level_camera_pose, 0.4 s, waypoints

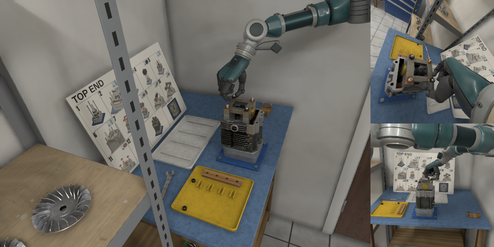R 115 444 767, -3 100 -3, -80 -4 -59, 9, tips 17 30 107, 17 64 108, 6 43 74, -10 40 67, -21 39 60. Base. Camera 1443, -6 57 82, 99 10 0
R529611442497600497420496441009t500500500i500500500m500500500r500500500l500500500 B500500500

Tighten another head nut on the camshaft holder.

R529611441501600495486495401009t500500499i500501500m500499498r500500499 B500500499
